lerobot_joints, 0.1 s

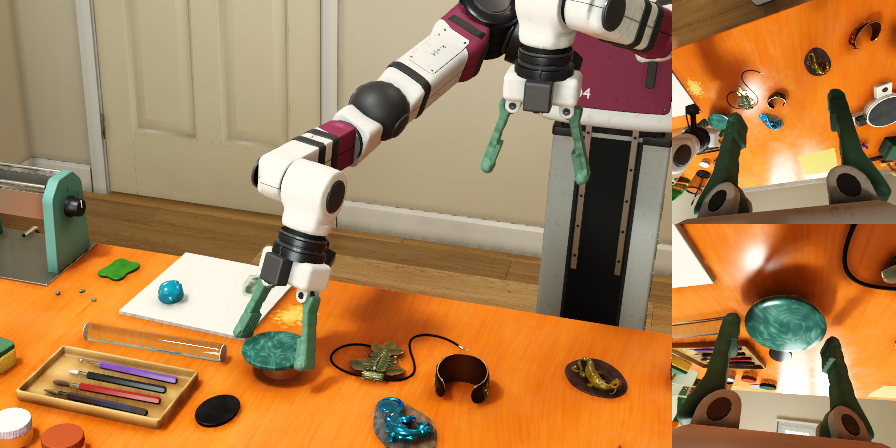R joints 63 32 22 -161 69 -168, 657 -356 42, 34 -16 -93, 43 90 0, 100. L joints 107 -1 13 -157 111 -152, 523 -59 278, 0 0 -100, 0 100 0, 100. Torso joints 642. Camera 1773 86 780, -86 -28 -43, -31 95 1
{"right_j1.pos": 63.0, "right_j2.pos": 32.0, "right_j3.pos": 22.5, "right_j4.pos": -161.1, "right_j5.pos": 69.0, "right_j6.pos": -167.6, "right_grip.pos": 100, "left_j1.pos": 106.5, "left_j2.pos": -1.1, "left_j3.pos": 12.7, "left_j4.pos": -156.9, "left_j5.pos": 111.2, "left_j6.pos": -152.3, "left_grip.pos": 100, "t1.pos": 642.3}

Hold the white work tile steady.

{"right_j1.pos": 63.0, "right_j2.pos": 32.0, "right_j3.pos": 22.4, "right_j4.pos": -161.1, "right_j5.pos": 69.0, "right_j6.pos": -167.6, "right_grip.pos": 80, "left_j1.pos": 106.5, "left_j2.pos": -1.1, "left_j3.pos": 12.6, "left_j4.pos": -156.9, "left_j5.pos": 111.2, "left_j6.pos": -152.3, "left_grip.pos": 100, "t1.pos": 642.3}
